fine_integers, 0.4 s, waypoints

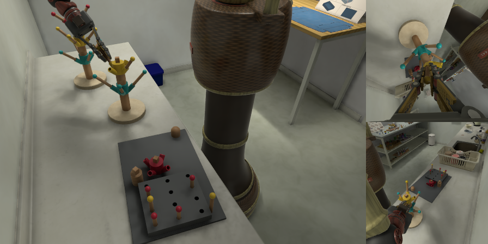R 555 45 252, -54 53 -66, -84 -41 36, 10. Base. Camera 385 1003 697, -11 -75 -65, -99 15 -1
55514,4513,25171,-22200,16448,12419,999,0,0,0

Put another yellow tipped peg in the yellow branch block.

55316,4543,24971,-18014,23282,13221,656,-2,4,-1
